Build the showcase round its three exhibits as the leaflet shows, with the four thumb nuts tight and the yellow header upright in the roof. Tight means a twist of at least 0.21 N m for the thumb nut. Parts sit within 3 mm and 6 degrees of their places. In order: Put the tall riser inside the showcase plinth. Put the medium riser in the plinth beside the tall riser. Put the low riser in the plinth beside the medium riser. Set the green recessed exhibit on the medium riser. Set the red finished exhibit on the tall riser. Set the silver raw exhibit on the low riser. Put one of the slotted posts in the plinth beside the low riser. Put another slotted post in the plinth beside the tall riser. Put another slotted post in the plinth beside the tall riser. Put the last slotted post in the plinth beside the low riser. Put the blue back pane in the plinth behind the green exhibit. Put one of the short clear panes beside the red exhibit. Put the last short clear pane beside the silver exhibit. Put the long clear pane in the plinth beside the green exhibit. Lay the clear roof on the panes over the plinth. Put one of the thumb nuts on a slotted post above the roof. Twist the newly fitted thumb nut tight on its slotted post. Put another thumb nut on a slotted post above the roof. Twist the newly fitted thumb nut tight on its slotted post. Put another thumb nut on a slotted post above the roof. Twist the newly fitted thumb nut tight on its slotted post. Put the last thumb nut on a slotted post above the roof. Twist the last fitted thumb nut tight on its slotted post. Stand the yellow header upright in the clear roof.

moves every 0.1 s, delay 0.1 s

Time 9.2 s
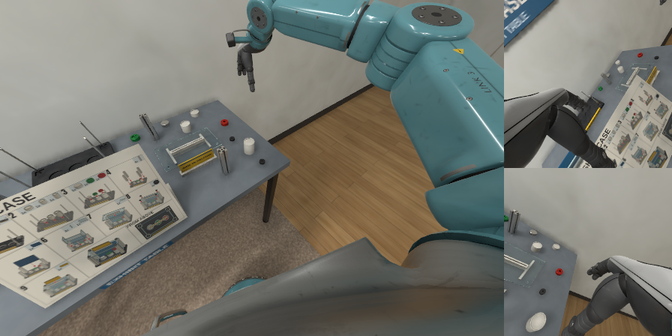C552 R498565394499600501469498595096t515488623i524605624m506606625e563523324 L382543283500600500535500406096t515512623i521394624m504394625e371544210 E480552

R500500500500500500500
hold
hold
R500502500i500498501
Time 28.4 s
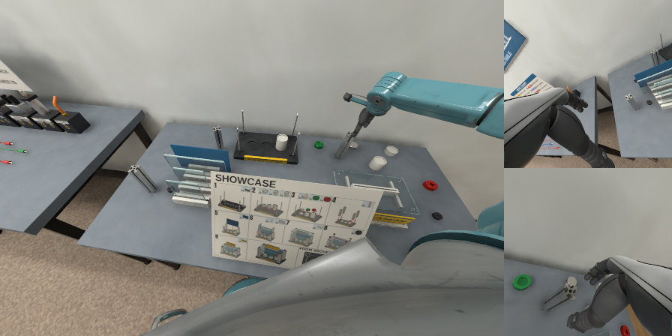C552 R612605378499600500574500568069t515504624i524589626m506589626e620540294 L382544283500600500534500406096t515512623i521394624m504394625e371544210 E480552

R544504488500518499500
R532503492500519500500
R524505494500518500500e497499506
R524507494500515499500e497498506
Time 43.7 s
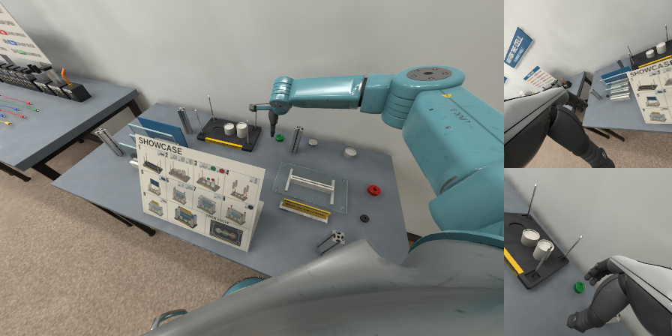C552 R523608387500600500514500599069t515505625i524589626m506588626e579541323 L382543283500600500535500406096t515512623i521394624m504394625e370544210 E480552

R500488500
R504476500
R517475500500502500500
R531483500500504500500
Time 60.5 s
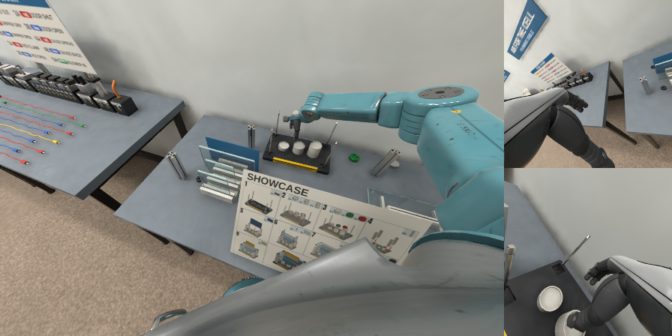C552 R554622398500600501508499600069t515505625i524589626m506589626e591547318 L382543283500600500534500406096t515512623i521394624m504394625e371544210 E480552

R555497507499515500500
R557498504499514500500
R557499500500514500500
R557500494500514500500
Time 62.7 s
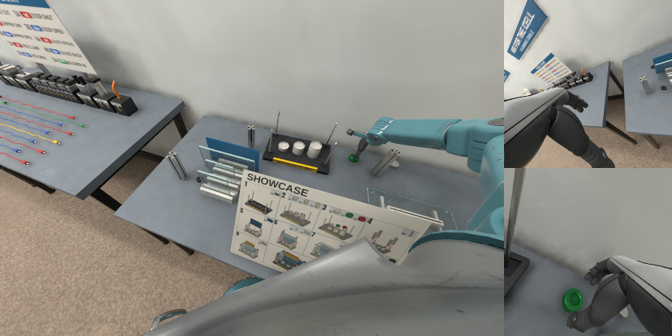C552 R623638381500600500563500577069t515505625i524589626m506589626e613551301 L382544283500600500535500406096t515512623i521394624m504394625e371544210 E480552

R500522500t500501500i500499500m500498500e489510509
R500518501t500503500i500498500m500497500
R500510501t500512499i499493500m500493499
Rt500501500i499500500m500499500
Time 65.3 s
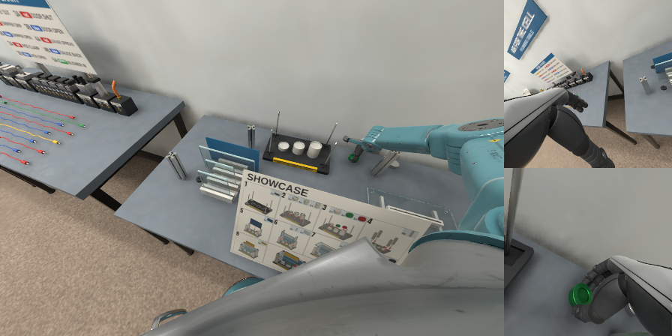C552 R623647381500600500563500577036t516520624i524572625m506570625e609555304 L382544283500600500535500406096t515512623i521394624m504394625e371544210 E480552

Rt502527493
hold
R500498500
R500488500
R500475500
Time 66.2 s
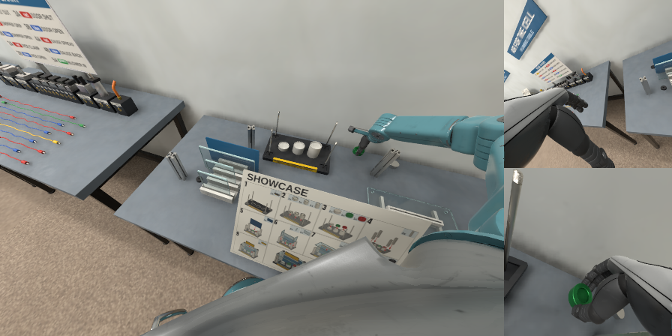C552 R623632381500600500564500577036t516519624i524571626m506570625e615547299 L382544283500600500535500406096t515512623i521394624m504394625e371544210 E480552

R492446501
R484448502
R471457504
R459467506
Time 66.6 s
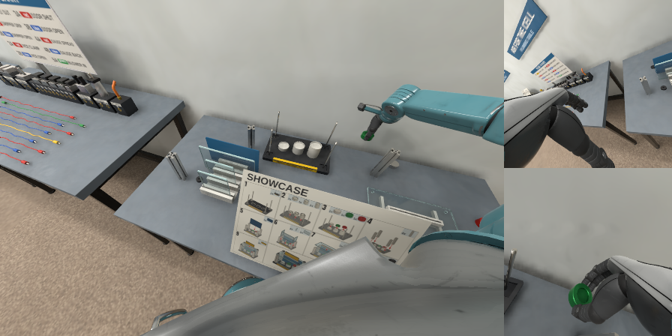C552 R620610382500600501564500577036t516519624i524571626m506570625e621541294 L382544283500600500535500406096t515512623i521394624m504394625e371544210 E480552

R450480508e487494518
R446490509e482495523
R445497509e478497525
R444500509
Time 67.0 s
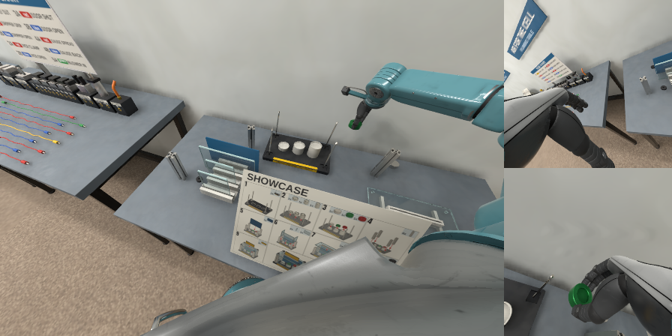C552 R600600384500600501564500577036t516519624i524571626m506570625e616538300 L382543283500600500535500406096t515512623i521394624m504394625e371544210 E480552

R444501508
R445504508
R447510508
R450519508e465506523
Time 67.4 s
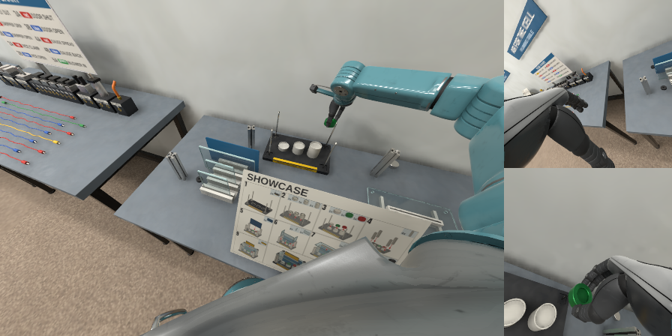C552 R574601388500600500564500577036t516519624i524571626m506570625e601540313 L382544283500600500535500406096t515512623i521394624m504394625e371544210 E480552

R459533506
R470542505
R483547502
R492545501
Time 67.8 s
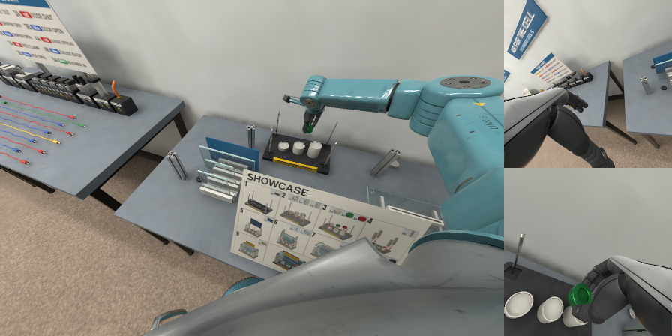C552 R560613390500600500564500577036t516519624i524571626m506570625e591544318 L382544283500600500535500406096t515512623i521394624m504394625e371544210 E480552

R498537500
R500527500
R500515500e495504501
Rt501527492i499486496m500488496
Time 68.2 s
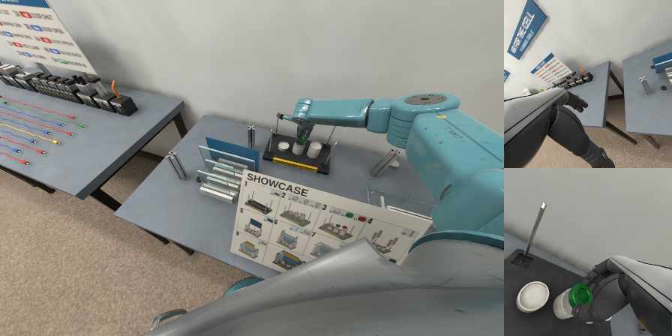C552 R558629391500600500564500577036t516519624i524571626m506570625e585552319 L382544283500600500534500406096t515512623i521394624m504394625e371544210 E480552

hold
hold
hold
R500502499
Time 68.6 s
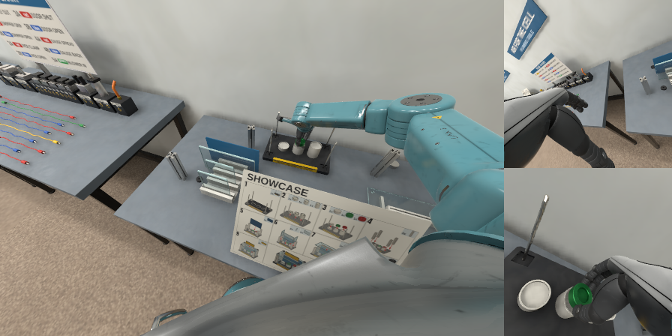C552 R558630391500600500564500577036t514520624i525571625m507570625e585552320 L382544283500600500535500406096t515512623i521394624m504394625e371544210 E480552

R499504499
R499505499
R500505500
R500505500
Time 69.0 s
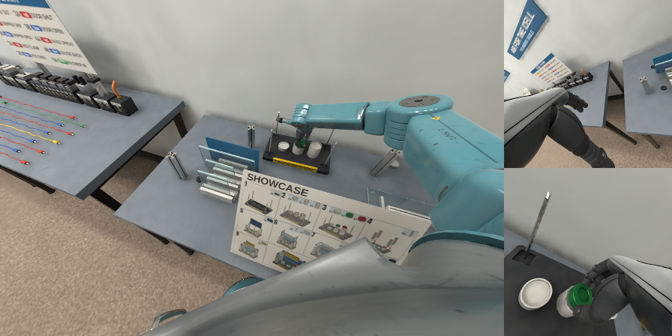C552 R557632390500600500564500577035t514520624i525571625m507570625e584553320 L382544283500600500535500406096t515512623i521394624m504394625e371544210 E480552

R500505500
R500504500
Rt504527493
hold
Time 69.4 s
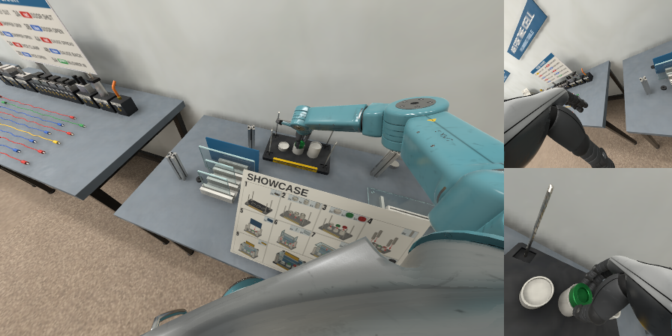C552 R557634390500600500564500577036t514520624i525571625m507570625e584554320 L382544283500600500535500406096t515512623i521394624m504394625e371544210 E480552

hold
hold
Rt502514497i498493498m500494498
Rt499500500i500499500m500499500
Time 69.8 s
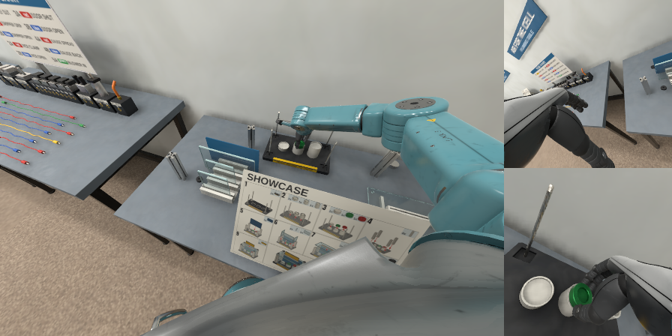C552 R557634390500600500564500577036t515519624i525571625m507570625e584554320 L382544283500600500535500406096t515512623i521394624m504394625e371544210 E480552

Rt500499500i500501500m500501500
Rt500499500i500502500m500502500
Rt500499500i500502500m500502500
Rt500498500i500503500m500503500
Rt500493500i500508500m500509500
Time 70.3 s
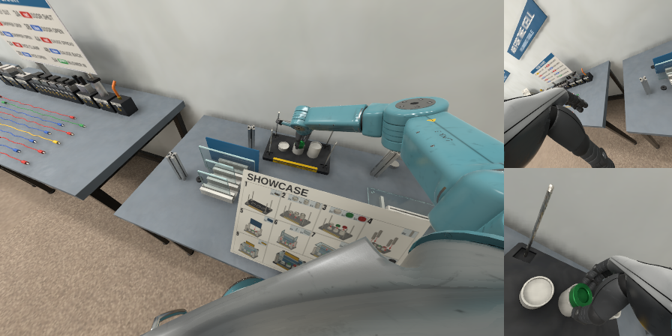C552 R557634390500600500564500577041t515517624i525573625m507573625e584554320 L382544283500600500535500406096t515512623i521394624m504394625e371544210 E480552

Rt500490500i500511500m500512500
Rt500493500i499509500
hold
hold
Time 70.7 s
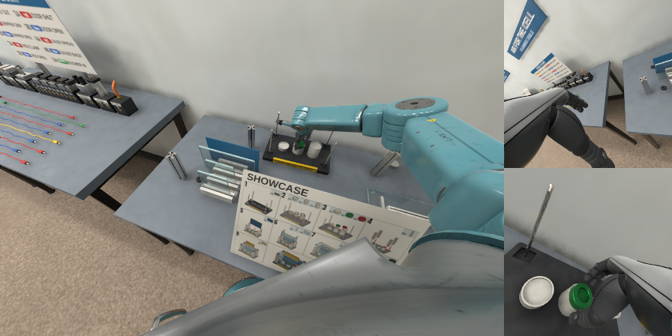C552 R557634390500600500564500577061t515508624i524584625m507584625e584554320 L382544283500600500535500406096t515512623i521394624m504394625e371544210 E480552

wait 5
R500494500
R501484500
R505475503500499500500
R513470508
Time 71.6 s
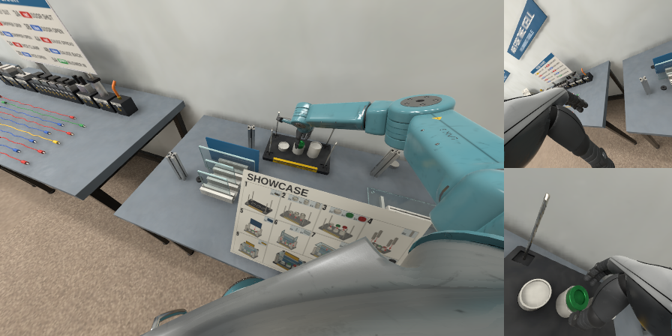C552 R558630390500600500564500577062t515508624i524585625m507585625e585552319 L382544283500600500535500406096t515512623i521394624m504394625e371544210 E480552

R524470515500498500500
R533475520500496500500
R540480518500494500500
R544480510500494500500e523487490
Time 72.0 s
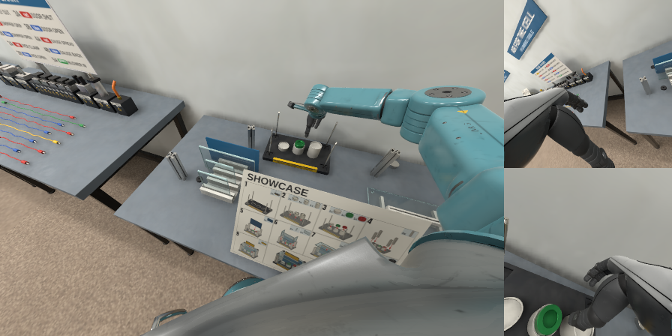C552 R569618397500600500560500580062t515508624i524585625m507585625e590547318 L382544283500600500534500406096t515512623i521394624m504394625e371544210 E480552

R545479500500494500500
R545479489500494500500
R541481483500495500500
R536483480500496500500
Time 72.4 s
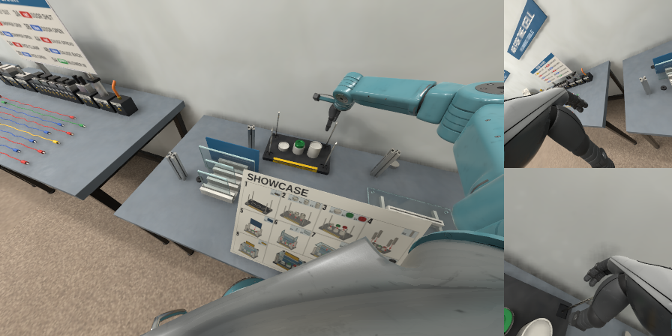C552 R589609395500600500552500585062t515508624i524585625m507585625e606542309 L382544283500600500534500406096t515512623i521394624m504394625e371544210 E480552

R528486481
R521490484500498500500
R514494490
R507497495
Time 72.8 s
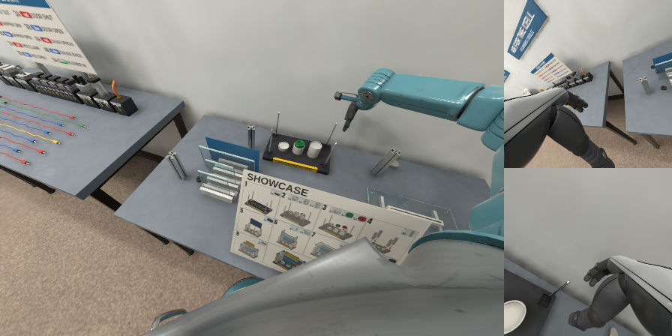C552 R598604389500600501550499587062t515508624i524585625m507585625e614540302 L382544283500600500535500406096t515512623i521394624m504394625e371544210 E480552

R501499499
hold
hold
B499499500
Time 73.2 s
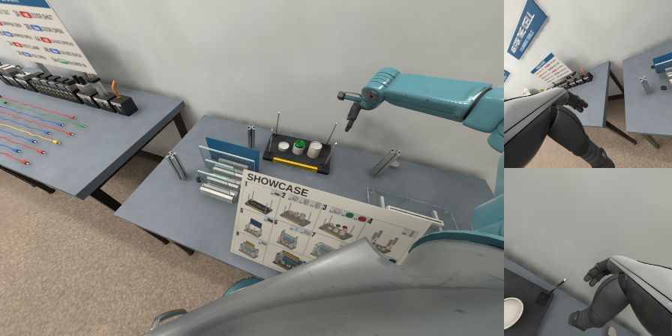C552 R599604388500600500550500587062t515508624i524585625m507585625e616540300 L382544283500600500535500406096t515512623i521394624m504394625e371544210 E480552

B495496496
B488489489
B479481481
B471473473
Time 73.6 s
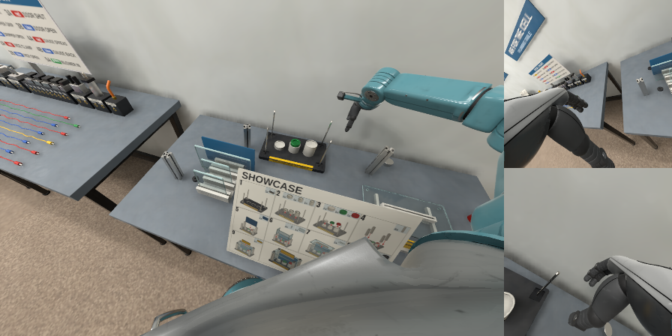C552 R599604388500600500550500587062t515508624i524585625m507585625e614540301 L382544283501600500534500406096t515512623i521394624m504394625e370544210 E480552

B463468467
B458463462
B454460459
B451458457
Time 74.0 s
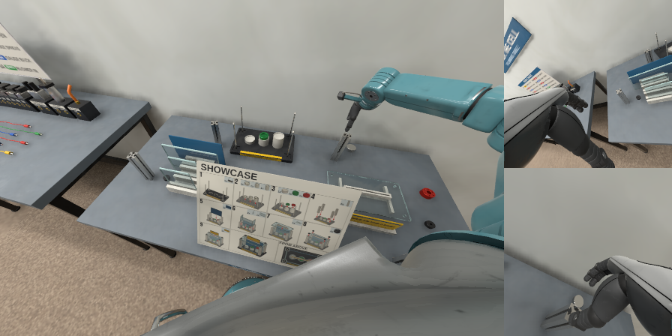C552 R599604388500600500550500587062t515508624i524585625m507585625e611540303 L382544283500600500534500406096t515512623i521394624m504394625e368544209 E480552

B450458456
B452459457
B455461460
B460465463
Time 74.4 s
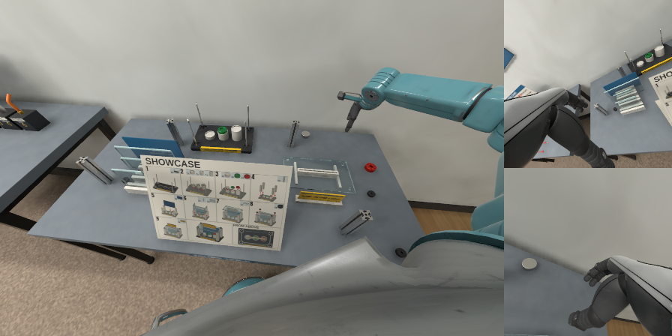C552 R599604388500600500550500587062t515508624i524585625m507585625e611540304 L382544283500600500535500406096t515512623i521394624m504394625e367544210 E480552

B466470468
B473476475
B480483483
B489491490
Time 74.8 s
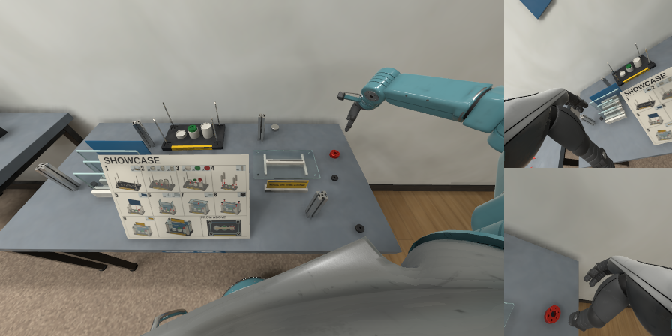C552 R599604388500600500550500587062t515508624i524585625m507585625e613540302 L382543283500600500535500406096t515512623i521394624m504394625e369544210 E480552

hold
hold
hold
hold
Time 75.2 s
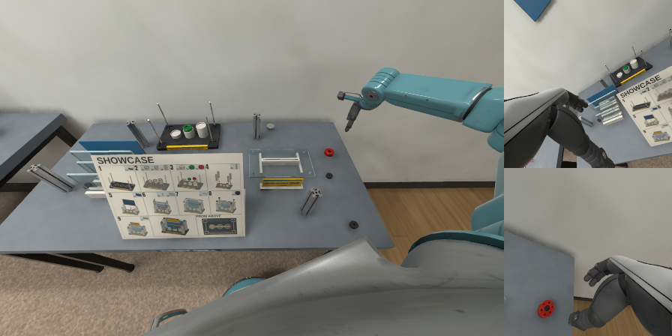C552 R599604388500600500550500587062t515508624i524585625m507585625e616540300 L382544283500600500535500406096t515512623i521394624m504394625e371544210 E480552

hold
hold
hold
hold
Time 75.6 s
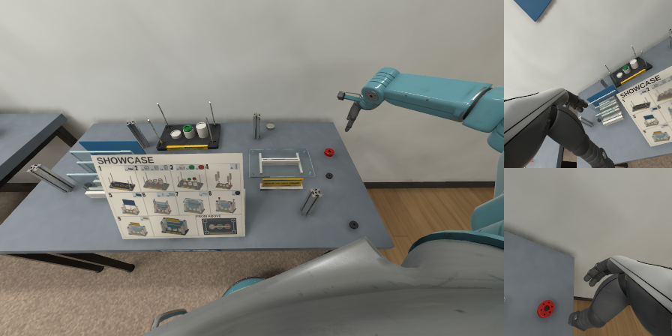C552 R599604388500600500550500587062t515508624i524585625m507585625e615540300 L382544283500600500535500406096t515512623i521394624m504394625e371544210 E480552

hold
R497509502
R493518504500499500500
R492529505
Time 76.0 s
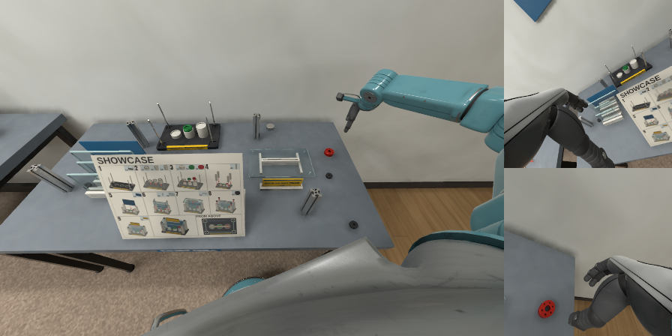C552 R598607389500600500549500587062t515508624i524585625m507585625e614541302 L382544283500600500535500406096t515512623i521394624m504394625e371544210 E480552

R494535504
R496542502
R498544501
R499542501
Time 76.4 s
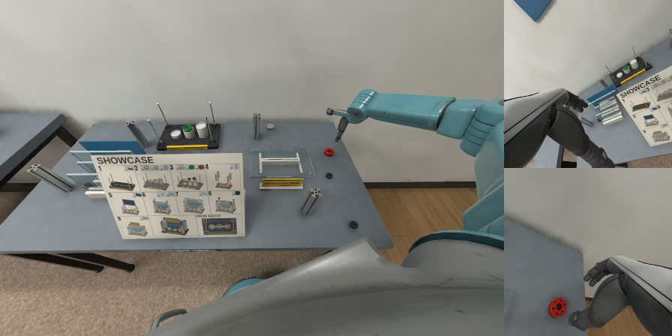C552 R596622390500600500549500587062t515508624i524585625m507585625e611545305 L382544283500600500535500406096t515512623i521394624m504394625e371544210 E480552

R500537500
R500529500e489511507
R500521500
R500511500
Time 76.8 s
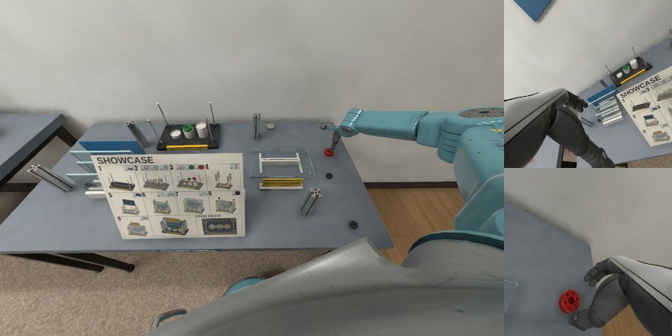C552 R596636390500600500549500587062t515508624i524585625m507585625e606551308 L382544283500600500534500406096t515512623i521394624m504394625e371544210 E480552

hold
R500500500
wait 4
R499500501
hold
